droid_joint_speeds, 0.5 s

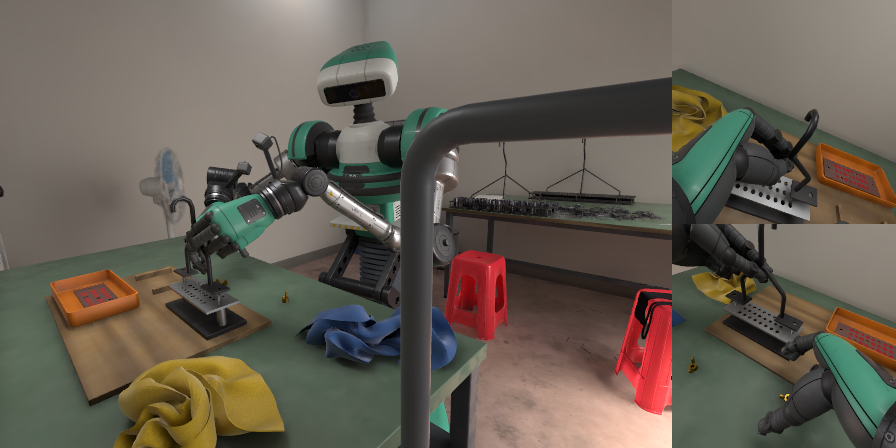R joints 51 42 -44 113 51 -66 57, 533 -60 67, -5 47 -88, 100 8 -1, 90, tips 15 -6 125, 24 99 126, 6 99 125, -10 40 66, -21 39 60. L joints 42 13 -20 99 28 -61 69, 651 35 146, 30 -80 -52, -94 -35 1, 0, tips 14 -41 124, 23 -48 125, 6 -48 125, -10 -43 56, -22 -42 51. Torso joints 224. Base. Camera 948 573 286, -77 -60 -21, -61 79 -4

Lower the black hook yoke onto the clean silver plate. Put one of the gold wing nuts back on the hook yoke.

[-0.04, 0.02, 0.02, -0.02, 0.06, 0.09, -0.05, 0.06, 0.000, 0.000, 0.000, 0.000, 0.000, 0.000, 0.000, 0.000, 0.000, 0.000, 0.000, 0.000, 0.000, 0.000, 0.000, 0.00, 0.00, 0.00, 0.01, 0.00, 0.00, 0.00, 1.00, 0.000, 0.000, 0.000, 0.000, 0.000, 0.000, 0.000, 0.000, 0.000, 0.000, 0.000, 0.000, 0.000, 0.000, 0.000, 0.000, 0.000, 0.000, 0.000]
